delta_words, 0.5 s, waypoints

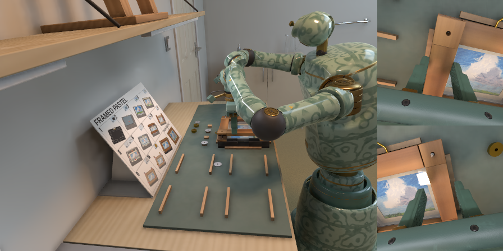R 174 438 1154, -1 100 -1, 19 2 98, 45. L 136 446 960, 0 100 -1, 20 1 98, 35. Base. Camera 531, -4 40 92, 100 10 0

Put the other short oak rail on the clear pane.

R right 0 L left 1 down 19 near 2 close 9 B500501500
